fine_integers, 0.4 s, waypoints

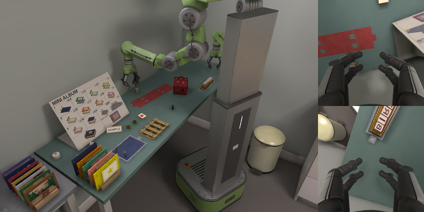R 420 -324 89, 0 1 -100, 63 78 1, 39, tips 18 -28 147, 18 28 147, -18 27 146, -18 -27 146. L 436 413 147, -1 0 -100, -6 100 0, 39, tips 18 28 147, 18 -28 147, -18 -28 147, -18 28 147. Base. Camera -874 967 925, 71 -42 -56, -52 -85 -2
41987,-32376,8936,-10519,-29566,-184,3918,1842,-2759,14656,1842,2760,14681,-1842,2717,14630,-1843,-2714,14626,43571,41313,14660,892,-31338,-66,3920,1842,2759,14676,1842,-2761,14680,-1842,-2754,14701,-1842,2754,14652,0,0,0

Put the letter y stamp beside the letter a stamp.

42016,-34009,9030,-10435,-29633,-55,3929,1842,-2701,14652,1842,2768,14675,-1842,2727,14625,-1842,-2723,14620,55498,32423,6889,-2551,-31284,31,3931,1842,2701,14672,1842,-2770,14675,-1842,-2763,14695,-1842,2762,14646,2,-2,-1
